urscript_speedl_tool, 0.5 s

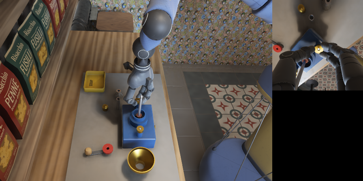R 56 708 626, 0 100 0, 73 0 69, 13, tips 0 -19 174, 15 19 177, -15 16 175. Camera 843, 5 72 69, 100 -7 0

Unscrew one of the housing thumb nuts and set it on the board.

speedl(in_tool([-0.001, 0.001, 0.000, 0.00, 0.01, -0.32]), a=5)
rq_move(227)
set_thumb([0.000, -0.072, 0.041])
set_index([0.000, 0.066, 0.030])
set_middle([0.000, 0.056, 0.025])
